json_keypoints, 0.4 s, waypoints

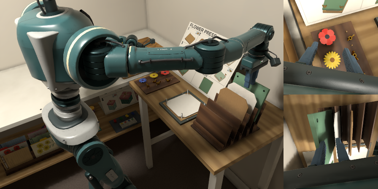R 587 -405 210, -4 0 -100, -100 3 4, 25. L 563 145 70, 45 -41 -79, -66 -75 0, 61. Base. Camera -216 -807 793, 46 66 -60, 78 -62 -9
{"right": {"points": [592.7, -405.3, 329.8, 609.7, -405.5, 208.9, 565.0, -404.3, 210.9]}, "left": {"points": [509.0, 193.4, 164.8, 536.5, 114.4, 69.6, 590.4, 175.0, 69.5]}, "base": [0.0, 0.0, 0.000]}

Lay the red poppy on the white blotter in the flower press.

{"right": {"points": [593.5, -406.2, 328.5, 610.7, -406.7, 207.6, 565.4, -405.3, 209.7]}, "left": {"points": [509.1, 193.0, 164.5, 536.8, 114.2, 69.4, 590.6, 174.8, 69.4]}, "base": [2.2, -1.1, 0.000]}
